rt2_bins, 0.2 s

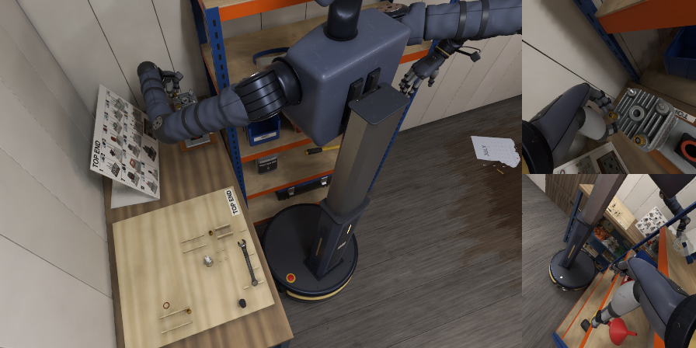R 17 -466 243, 0 0 -100, 13 99 0, 96, tips 15 -12 123, 21 106 124, 4 106 125, -13 107 122, -28 104 102. L 645 272 187, 0 1 -100, -73 68 0, 25, tips 16 -26 124, 21 -68 126, 6 -64 125, -10 -41 59, -21 -40 53. Base. Camera -430 560 1135, 47 -30 -83, -59 -81 -4

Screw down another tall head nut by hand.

0 128 128 128 128 128 128 0 128 128 128 128 128 128 128 128 128 128 128 128 128 128 128 128 127 128 128 128 199 176 128 126 128 128 129 128 129 127 127 128 128 128 127 127 130 128 128 128
